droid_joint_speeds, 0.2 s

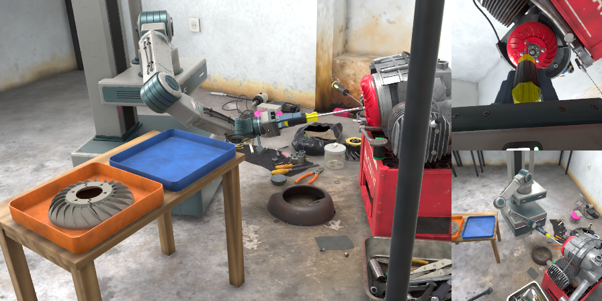R joints 72 105 42 115 -71 -67 83, 570 -66 362, 97 14 19, 5 66 -75, 31. Torso joints 108. Base. Camera 746 -1589 952, -25 87 -42, 97 25 -6

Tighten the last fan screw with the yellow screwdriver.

[0.03, -0.01, -0.04, 0.05, -0.02, -0.02, -0.02, 0.81, 0.000, 0.000, 0.000, 0.00]
